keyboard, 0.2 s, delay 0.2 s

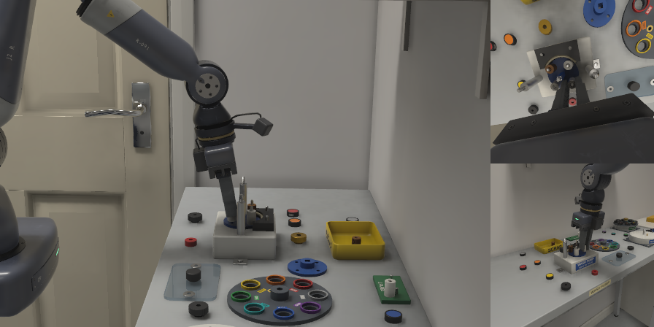R -21 411 1221, 19 98 1, 5 0 -100, 15. Camera 1340, 0 26 97, 100 -1 0

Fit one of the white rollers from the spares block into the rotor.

> a1 f2 s1 x5
